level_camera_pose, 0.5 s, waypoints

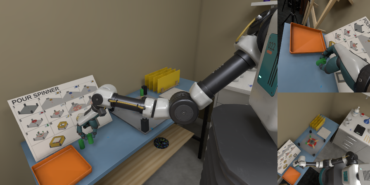R -250 483 570, 0 100 0, -99 0 -15, 16, tips 15 31 124, 23 62 125, 6 63 125, -10 43 56, -22 41 51. Base. Camera 573, -2 44 90, 100 5 0
R437621393500600500401500485016t500500500i500500500m500500500r500500500l500500500 B500500500

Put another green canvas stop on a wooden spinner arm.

R456615410500600500403500523001t501520493i499492498m499488495r500499500
